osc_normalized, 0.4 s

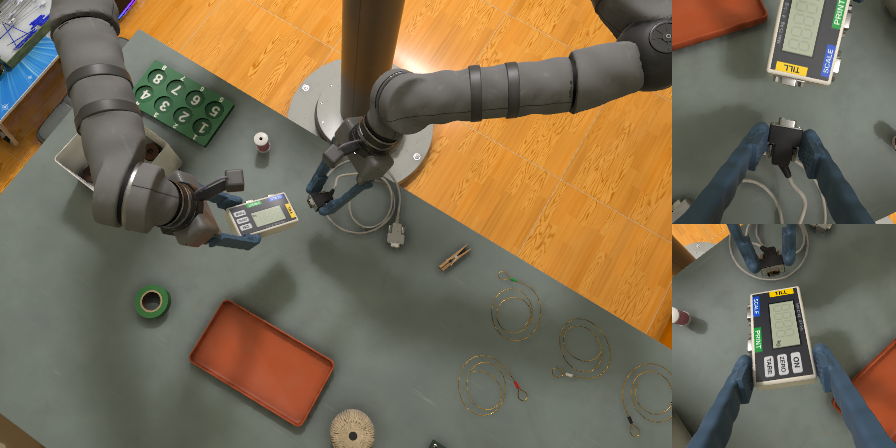R 653 -125 162, -16 33 -93, 78 62 8, 59. L 565 -6 97, 43 -42 -80, -76 -65 -7, 31. Camera 826 69 989, -24 -5 -97, -19 98 0

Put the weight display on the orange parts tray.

[-0.001, -0.004, 0.003, -0.002, -0.001, 0.008, 0.20, 0.005, -0.008, 0.005, 0.000, 0.000, 0.000, 0.65]
